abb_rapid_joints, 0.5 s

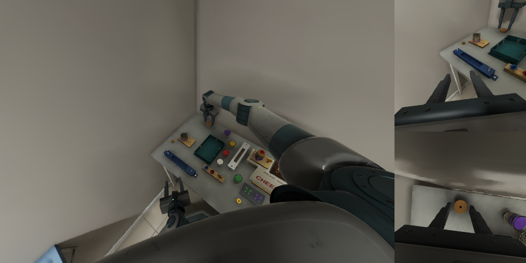R joints 63 19 -83 35 -110 66 -106, 766 -313 33, 6 -10 -99, -82 -58 0, 57. L joints -14 15 -58 121 -51 -71 62, 373 39 78, 81 0 -58, 0 -100 0, 60. Torso joints 918. Base. Camera 127 -22 815, 58 -18 -79, -29 -96 0
T_ROB_R: MoveAbsJ [62.9,18.8,-83.2,34.7,-110.3,65.9,-105.6], vmax, fine, tool0;
T_ROB_R: g_MoveTo 57.1;
T_ROB_L: MoveAbsJ [-14.2,15.5,-57.5,121.0,-50.7,-71.2,61.9], vmax, fine, tool0;
T_ROB_L: g_MoveTo 60.2;
Set_torso [917.7];
Set_base [0.0,0.0,0.0];

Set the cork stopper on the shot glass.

T_ROB_R: MoveAbsJ [62.3,17.2,-83.1,31.0,-110.0,64.5,-107.6], vmax, fine, tool0;
Set_base [-0.1,0.1,0.0];
